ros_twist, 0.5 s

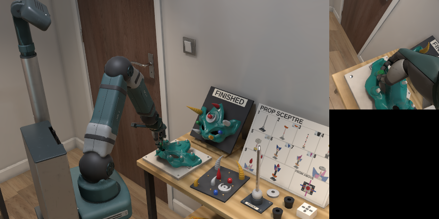R 460 362 859, 0 0 -100, 76 65 0, 6, tips 15 32 123, 17 62 125, 7 43 65. Base. Camera -229 -1190 1906, 38 81 -46, 89 -45 -6

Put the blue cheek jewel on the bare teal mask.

twist: {linear: {x: 0.000, y: -0.002, z: 0.018}, angular: {x: 0.00, y: 0.00, z: 0.00}}
gripper: {position: 0.013}
thumb: {thumb_x: 0.001, thumb_y: -0.010, thumb_z: 0.002}
index: {index_x: -0.003, index_y: 0.009, index_z: 0.002}
middle: {middle_x: 0.000, middle_y: 0.000, middle_z: 0.013}
cmd_vel: {linear: {x: 0.000, y: 0.000}, angular: {z: 0.000}}
